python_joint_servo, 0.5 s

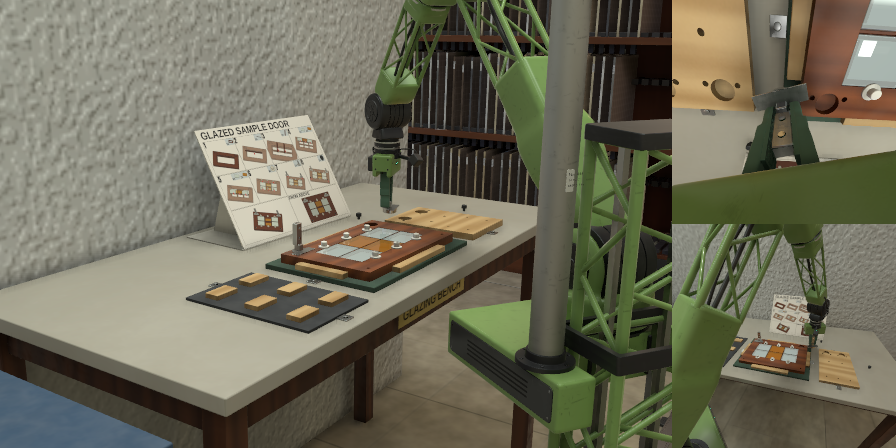R joints -6 34 114 0 33 -46, 763 77 51, 0 0 -100, -79 62 0, 17. Torso joints 558. Base. Camera -965 892 497, 90 -35 -25, -37 -93 0
arm.servo_j([-0.110, 0.586, 1.987, -0.003, 0.569, -0.795])
arm.gripper.move(0.017)
torso.move(0.558)
base.move(0.000, 0.000, 0.000)

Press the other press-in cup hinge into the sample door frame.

arm.servo_j([-0.185, 0.580, 2.027, 0.001, 0.530, -0.454])
arm.gripper.move(0.007)
